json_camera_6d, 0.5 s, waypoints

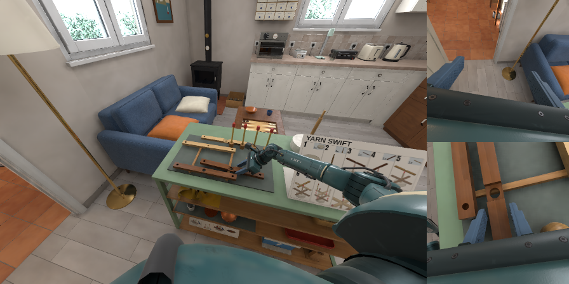R 134 142 745, -62 48 62, 26 -62 74, 40. L -494 27 72, -74 9 67, 52 -55 65, 110. Base. Head -16 40. Camera 622, 0 -77 -64
{"right": {"position": [0.134, 0.142, 0.745], "rotation": [-0.740, -0.619, -0.263, 0.257, -0.621, 0.741], "gripper": 0.040}, "left": {"position": [-0.494, 0.027, 0.072], "rotation": [-0.422, -0.833, -0.358, 0.523, -0.546, 0.654], "gripper": 0.110}, "base": [0.000, 0.000, 0.000], "head": [-0.272, 0.699]}

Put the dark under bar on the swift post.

{"right": {"position": [0.133, 0.143, 0.745], "rotation": [-0.738, -0.623, -0.258, 0.265, -0.620, 0.739], "gripper": 0.000}, "left": {"position": [-0.495, 0.027, 0.072], "rotation": [-0.422, -0.833, -0.358, 0.523, -0.546, 0.654], "gripper": 0.110}, "base": [0.000, 0.000, 0.000], "head": [-0.270, 0.697]}
